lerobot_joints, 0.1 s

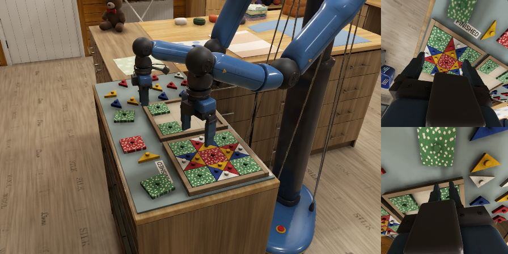R joints 11 20 88 0 -106 9, 548 -310 949, 3 -1 -100, -35 -94 0, 23. L joints -10 39 76 0 -114 10, 631 118 1053, 0 0 -100, 0 -100 0, 94. Torso joints 776. Base. Camera 1186 752 1610, -54 -65 -54, -77 63 2
{"right_j1.pos": 11.2, "right_j2.pos": 19.5, "right_j3.pos": 88.2, "right_j4.pos": -0.3, "right_j5.pos": -105.8, "right_j6.pos": 9.1, "right_grip.pos": 25, "left_j1.pos": -10.1, "left_j2.pos": 38.6, "left_j3.pos": 75.6, "left_j4.pos": -0.1, "left_j5.pos": -114.1, "left_j6.pos": 10.0, "left_grip.pos": 100, "t1.pos": 776.1, "forward.pos": 0.0, "left.pos": 0.0, "turn_left.pos": 0.0}

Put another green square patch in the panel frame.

{"right_j1.pos": 12.0, "right_j2.pos": 28.0, "right_j3.pos": 75.0, "right_j4.pos": 0.2, "right_j5.pos": -102.0, "right_j6.pos": 3.4, "right_grip.pos": 25, "left_j1.pos": -10.1, "left_j2.pos": 38.5, "left_j3.pos": 75.8, "left_j4.pos": -0.1, "left_j5.pos": -114.3, "left_j6.pos": 10.0, "left_grip.pos": 100, "t1.pos": 776.1, "forward.pos": 0.1, "left.pos": 0.0, "turn_left.pos": 0.0}
